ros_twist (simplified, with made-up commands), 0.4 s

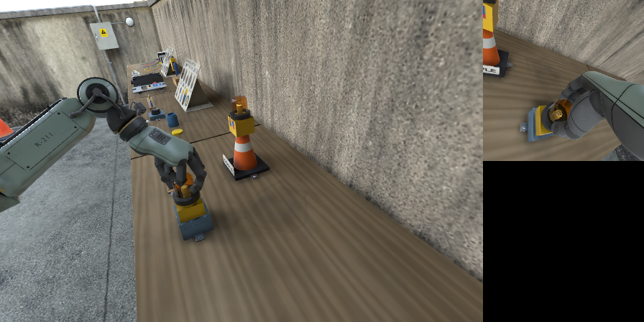R 629 237 152, 0 1 -100, 91 -42 0, 46, tips 19 21 149, 31 87 150, 8 86 149, -13 52 68. Base. Camera 699 -262 503, 14 83 -53, 97 -22 -9

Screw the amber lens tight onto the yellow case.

twist: {linear: {x: -0.002, y: -0.002, z: -0.001}, angular: {x: 0.01, y: 0.00, z: -1.47}}
gripper: {position: 0.031}
thumb: {thumb_x: 0.000, thumb_y: 0.000, thumb_z: 0.000}
index: {index_x: 0.000, index_y: 0.000, index_z: 0.000}
middle: {middle_x: 0.000, middle_y: 0.000, middle_z: 0.000}
ring: {ring_x: 0.000, ring_y: 0.000, ring_z: 0.000}
cmd_vel: {linear: {x: 0.000, y: 0.000}, angular: {z: 0.000}}
